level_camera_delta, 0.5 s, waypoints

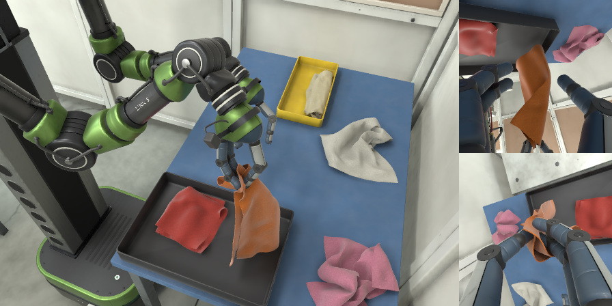R 25 564 423, 8 93 -37, -84 26 47, 0, tips 0 -8 145, 12 5 146, -12 5 148. L 58 673 628, 15 74 -65, 95 -29 -10, 60, tips 0 39 146, 12 -38 147, -12 -38 147. Base. Camera 892, 0 75 66, 100 0 0

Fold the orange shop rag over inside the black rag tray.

R498482503498501504500t500524487i500483491m500480489 L502483500494513499501t500500500i500500500m500500500 B500500500
